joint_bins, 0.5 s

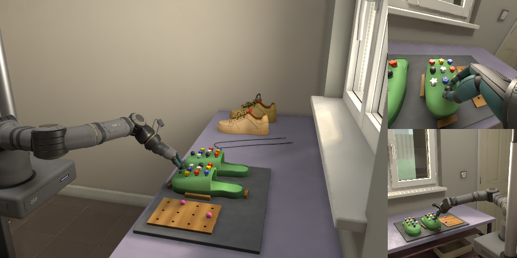R joints 26 83 84 102 -133 75 134, 572 234 100, 33 44 -83, 79 -61 0, 6, tips 13 25 105, 14 51 106, 5 37 57. Torso joints 558. Base. Camera 919 -798 617, -26 91 -33, 96 27 -1

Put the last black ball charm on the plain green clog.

128 128 128 128 128 128 128 0 129 127 128 127 129 128 128 128 128 128 128 128 128
